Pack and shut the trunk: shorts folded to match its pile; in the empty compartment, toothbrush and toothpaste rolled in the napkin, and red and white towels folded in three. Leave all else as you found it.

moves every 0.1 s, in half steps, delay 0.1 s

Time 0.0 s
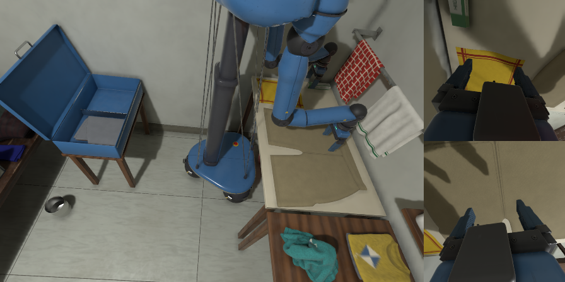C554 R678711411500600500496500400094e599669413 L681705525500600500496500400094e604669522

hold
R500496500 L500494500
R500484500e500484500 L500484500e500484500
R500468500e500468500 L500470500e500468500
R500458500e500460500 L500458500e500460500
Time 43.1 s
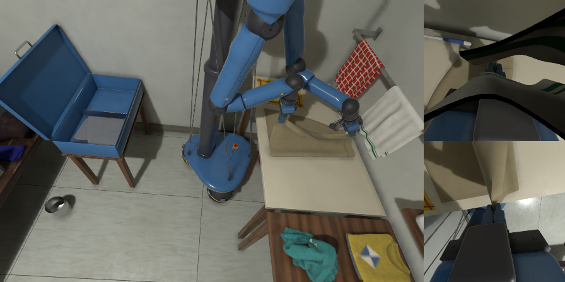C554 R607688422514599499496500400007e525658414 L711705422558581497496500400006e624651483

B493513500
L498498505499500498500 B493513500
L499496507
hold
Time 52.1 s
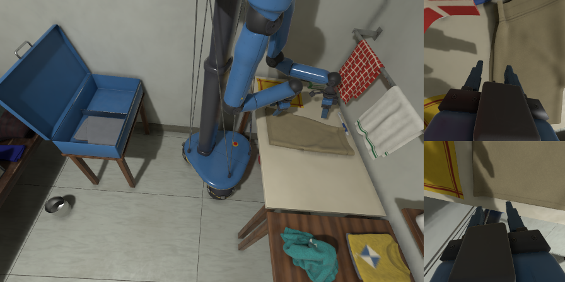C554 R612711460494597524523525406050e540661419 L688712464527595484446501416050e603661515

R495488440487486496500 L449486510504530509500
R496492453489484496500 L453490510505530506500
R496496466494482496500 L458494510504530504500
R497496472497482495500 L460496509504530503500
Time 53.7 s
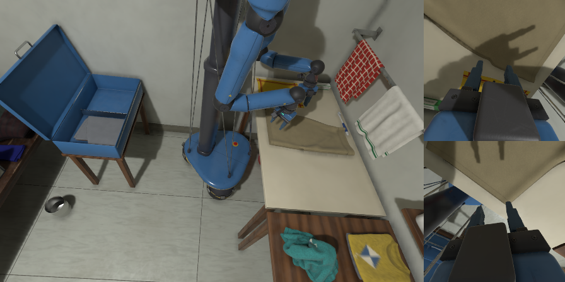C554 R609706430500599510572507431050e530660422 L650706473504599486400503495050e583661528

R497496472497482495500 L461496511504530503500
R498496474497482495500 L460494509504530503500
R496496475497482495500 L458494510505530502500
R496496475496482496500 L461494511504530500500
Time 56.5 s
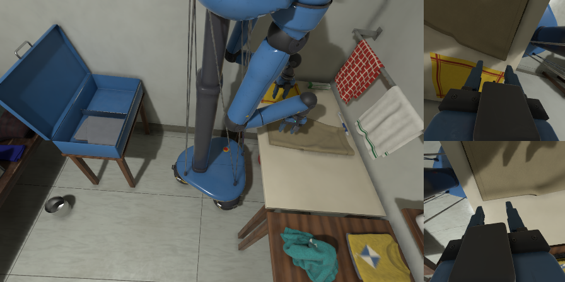C554 R619704420500600509599501488050e543659393 L621704482501600491400501495050e546659514

R491554509494494501500 L490554485507506501500
R488562513492494502500 L489564483507508501500
R490562512493492499500 L491562482506508499500
R489562510493492499500 L490560480507508501500
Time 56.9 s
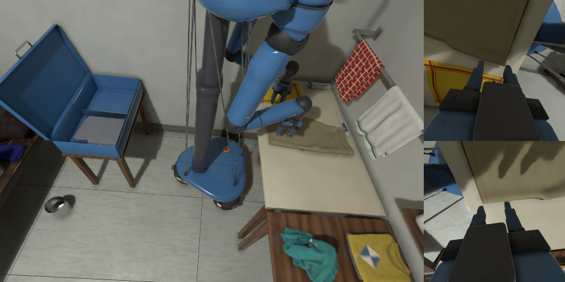C554 R617713421500600505600501491044e542659391 L619714479500600496400500499044e547659516

R489558510495494498500 L488556481507506501500
R494542505497496499500 L494542487503504501500
R496528502 L497526495500502500500
R499520503 L499520498
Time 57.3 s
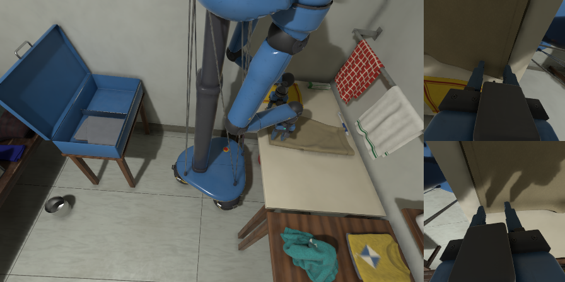C554 R615727423500600500600500496044e543659389 L617726475500600500400500504044e549660517

R501520502 L498520501
R500520500 L499520498
R500518500 L499518498
L501510497
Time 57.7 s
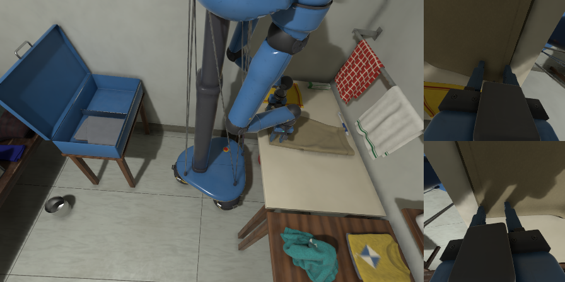C554 R615731423500600500600500496044e544659389 L617731475500600500400500504044e550660517

hold
R500506500 L500504500
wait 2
R502506499500500500497 L503504501500500500497
R504506500 L504504500
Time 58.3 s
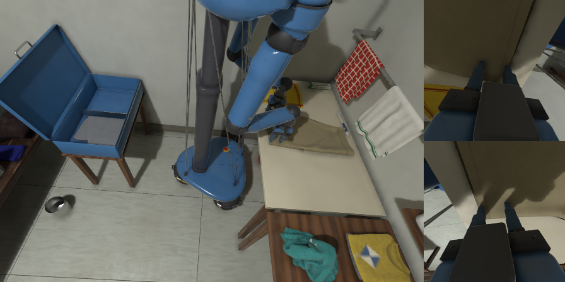C554 R615731423500600500600500496044e544659389 L617731475500600500400500504044e550660516

R506504499 L506504499
R509504500 L509504500
R511506499 L509504500
R508506498500500500497 L509504500500500500497
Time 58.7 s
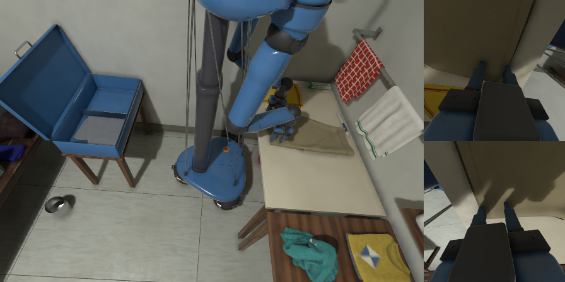C554 R616731423500600500600500496041e544660390 L618731475500600500400500504041e551660516

R508504498 L509504500
R508504498500500500497 L509504500499500498497
R508506498 L509504500
R506504499499500498497 L507504501500500500497
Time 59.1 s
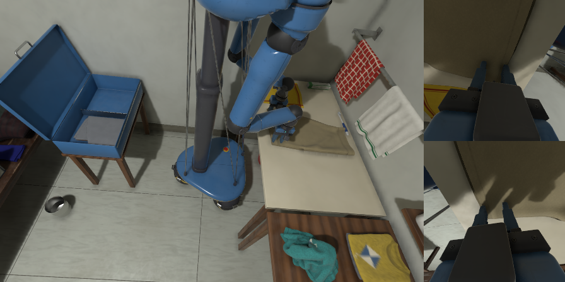C554 R617731423500600501600500496036e546660391 L619731475500600500400500504035e552660515

R506504499
R504506498500500500497 L503504501500500500497
R502504499
R500504500500500500497 L503504501502500499497
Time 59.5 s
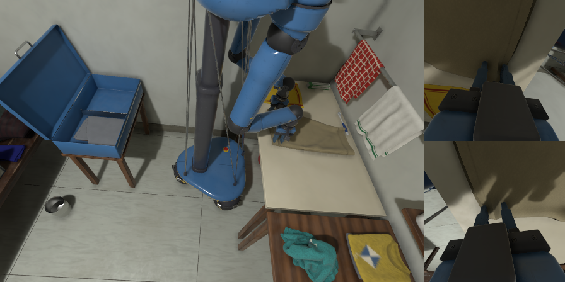C554 R618731423500600501600500497031e546660391 L620731475500600500400500504031e552661515

hold
R502504499498500501497 L500504500500500500497
hold
R500504500500500500497 L498504501500500500497
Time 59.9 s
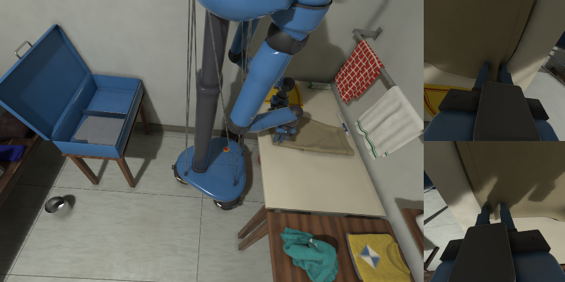C554 R618731423500600500600500497026e547660391 L620731475500600500400500504026e552661515

R499504498500500500490 L498504501500500500490
R499504498500500500490 L500504500500500500490
R499504498500500500491 L501504502500500500491
R499504498500500500492 L499504503500500500492
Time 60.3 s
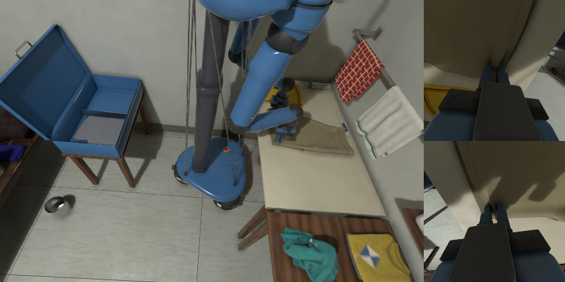C554 R618731423500600500600500497010e546660391 L621731475500600500400500504013e552661515

L496504502501500502494
L496504502501500502494
L498504501501500502494
L498504501501500502494
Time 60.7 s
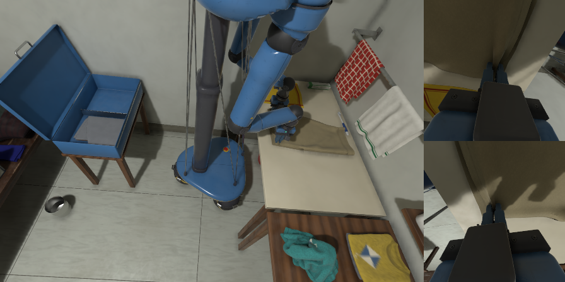C554 R618731423500600500600500497008e546660391 L620731475500600500400500504011e552661515

hold
hold
R500500500500500500540
R500496500500500500540
R500494500500500500540
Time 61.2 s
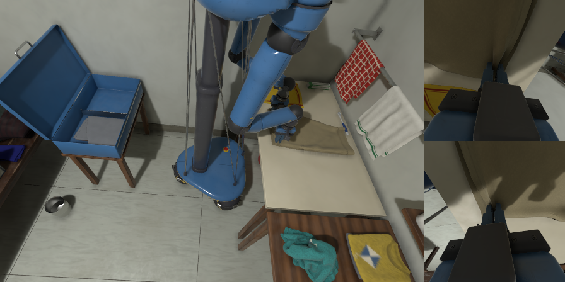C554 R618731423500600500600500497007e546660391 L621731475500600500400500504011e552661514

R499492498500500500540
R493494499499500498529
R487498500500502496500
R484500499499500494500
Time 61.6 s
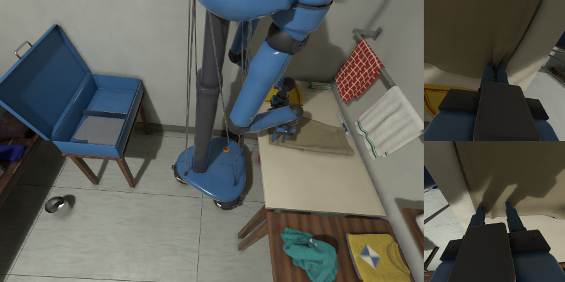C554 R617730423501600500600499497047e544659390 L621731475500600500400500504011e552661514

R484500499499500494500
R485502501501500493500
R487502500501500493500
R491506500
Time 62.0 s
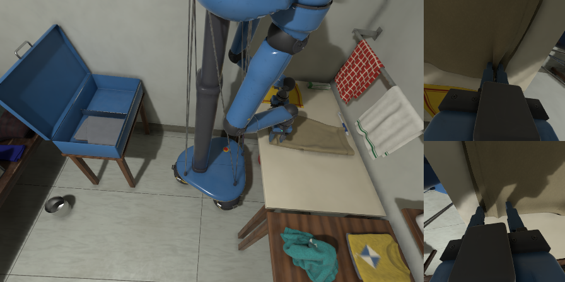C554 R614730423506600500600494496057e541658387 L621731475500600500400500504011e552661514

R498508501
R500510500
R500510500
hold
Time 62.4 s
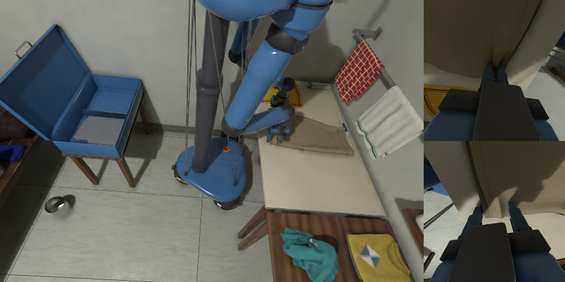C554 R613732423508600500600492496060e539658386 L621731475500600500400500504011e552661514

hold
R507504501499500498460
R513504500499500494460
R520504499500500491460
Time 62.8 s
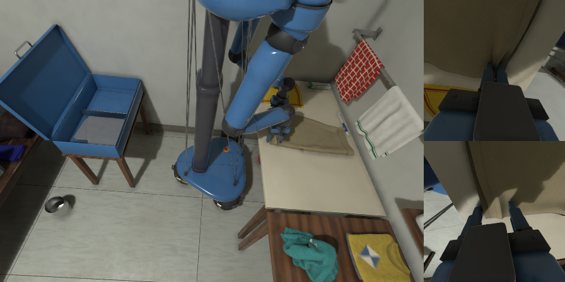C554 R613732423508600500600492496062e540658386 L620731475500600500400500504011e552661514

R527504500500500487460
R530504498499500485460
R529504499500500487490
R518504500500500491490
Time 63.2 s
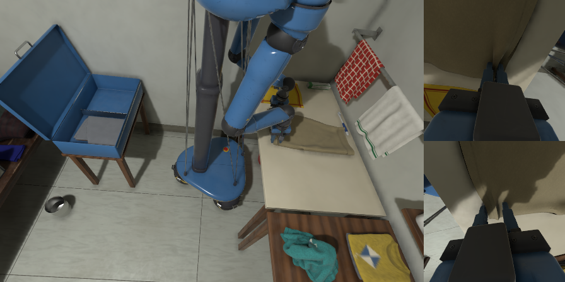C554 R617731423515599500599485496042e540658386 L620731475500600500400500504011e552661514

R507506501500500496490
R507506501500500496490
R507506501500500496490
R511506499500500496490
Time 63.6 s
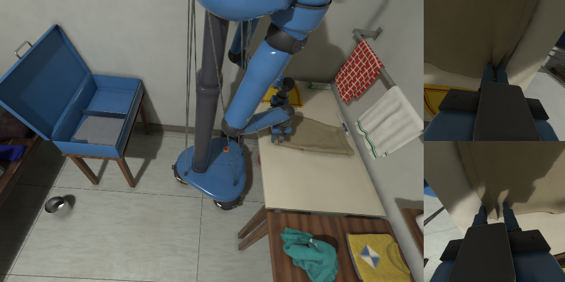C554 R618731423516599499599484496033e540658386 L620731475500600500400500504011e552661514

R504506500501500497490
R504506500500500496490
R506506499500500496490
R504504500499500498490
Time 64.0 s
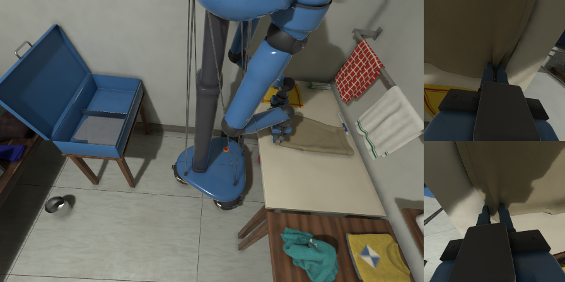C554 R618732423517599500598483496025e540658386 L620731475500600500400500504011e552661514

R504504498500500500490
R504504498502500499490
R500504500500500500491
R499504498500500500491
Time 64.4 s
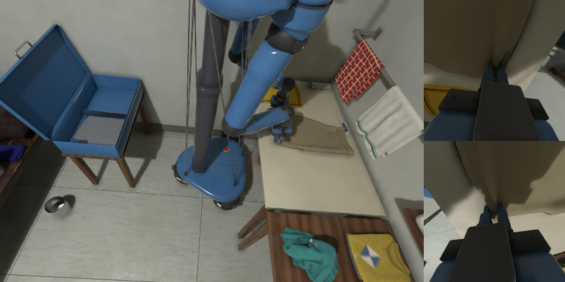C554 R618732423517598500598483496018e539658386 L620731475500600500400500504011e552661514

R499504498500500500491
hold
R499506498498500501493
R499506498498500501493
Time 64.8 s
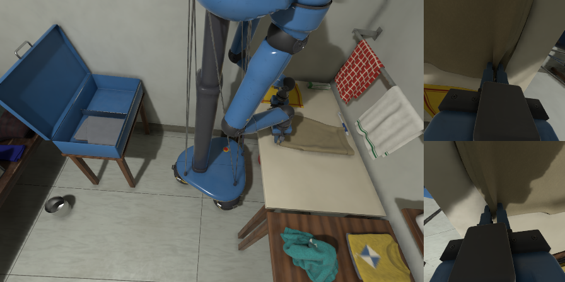C554 R619731423518598500598482497015e539658386 L620731475500600500400500504011e552661514

R498506501501500502493
hold
R499506498
hold
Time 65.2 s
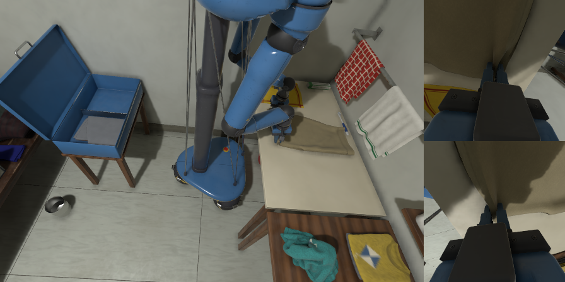C554 R618731423518598500598482497015e539658386 L620731475500600500400500504011e552661514

hold
hold
R506490499498500505500 L507488501500500496500
R514474497499500512500 L513474500500500491500
R517466498500500513494 L518466500501500488500
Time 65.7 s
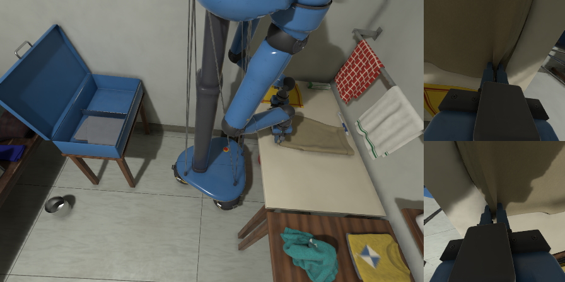C554 R619729423515599500599485497012e541659388 L621729475502600500400502504011e551660515

R518462500501500511494 L520462499499498489500
R524462499501500506494 L524462499499498494500
R529462499 L529464499501500497500
R533462499 L533464499
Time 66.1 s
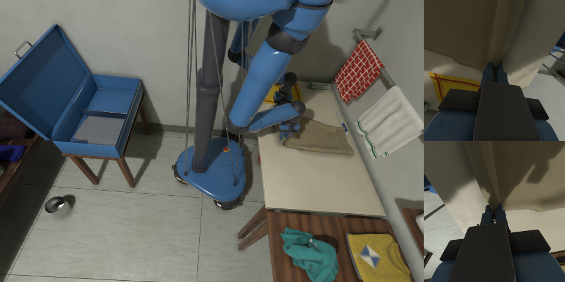C554 R624722423509600500600491497011e545660391 L625722475508600500400508503011e551660515

R532464497 L533464499
R533464499 L535464498
R533464499 L533466499
R530464498 L531464500
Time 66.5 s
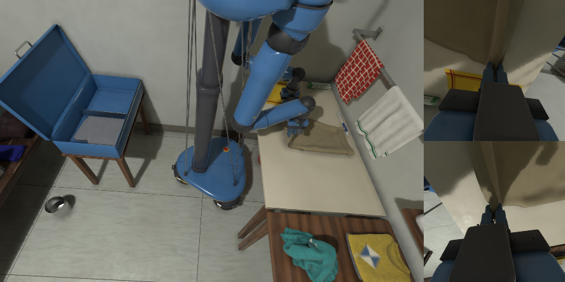C554 R631714423509600500600491497011e551661394 L633714474509600500400509504011e557661511

R533466499 L530464498
R536470500 L535470498
R538476499 L539476498
R539478498 L539478498
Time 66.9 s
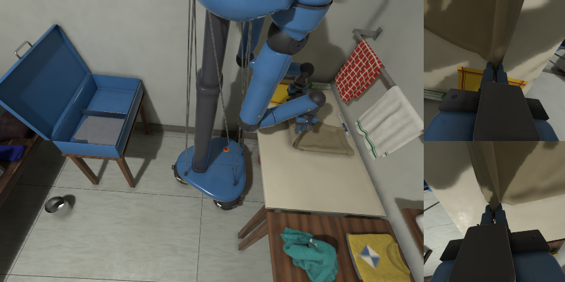C554 R639706422509600500600491497011e561662398 L641706474509600500400509504011e566662506

R539478498 L539478498
R539478498 L538476499
R538478499 L538476499
R538476499 L539478498
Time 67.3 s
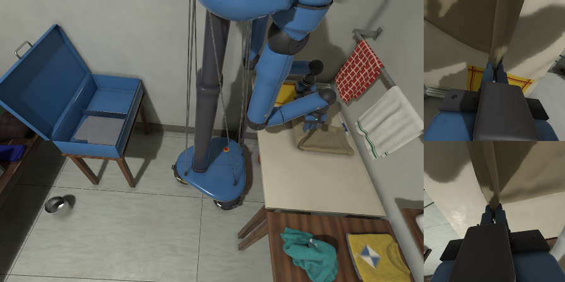C554 R648701422509600500600491497011e570662400 L650701474508600500400508504011e575662503

R535478498 L536480500
R521486498 L522486500
R506496499
hold
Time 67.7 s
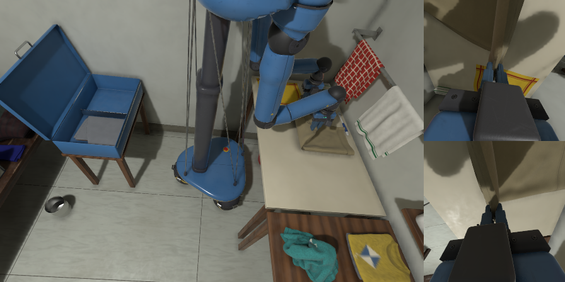C554 R654698422509600500600491497011e575661402 L657697473508600500400508504011e580661501

hold
hold
hold
hold
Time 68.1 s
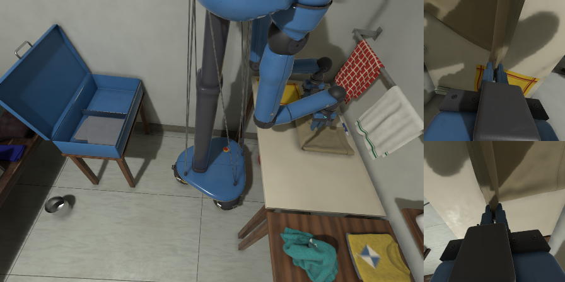C554 R654697422509600500600491497011e575661402 L656697473509600500400509504011e580661501

R501500502
hold
hold
hold
